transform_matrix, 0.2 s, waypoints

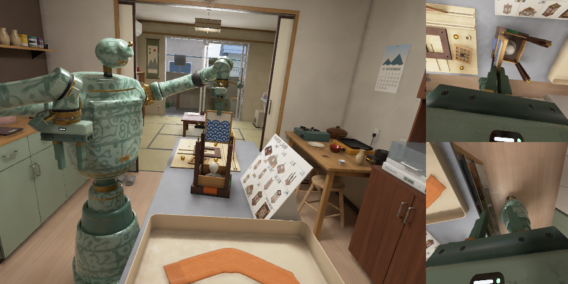R 419 -418 1120, 0 0 -100, -86 -51 0, 40. L 526 240 1196, 0 0 -100, 37 -93 0, 5. Base. Camera 1032 -777 1405, -44 85 -30, 87 48 7
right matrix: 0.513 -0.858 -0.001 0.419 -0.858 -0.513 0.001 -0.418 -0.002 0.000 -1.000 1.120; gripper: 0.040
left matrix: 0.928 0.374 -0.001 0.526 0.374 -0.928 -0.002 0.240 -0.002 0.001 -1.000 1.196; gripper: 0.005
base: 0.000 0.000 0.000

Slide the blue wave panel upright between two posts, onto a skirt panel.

right matrix: 0.513 -0.858 -0.001 0.419 -0.858 -0.513 -0.007 -0.418 0.005 0.005 -1.000 1.121
left matrix: 0.927 0.376 -0.004 0.527 0.376 -0.927 -0.012 0.239 -0.008 0.010 -1.000 1.136; gripper: 0.000
base: 0.000 0.000 -0.001
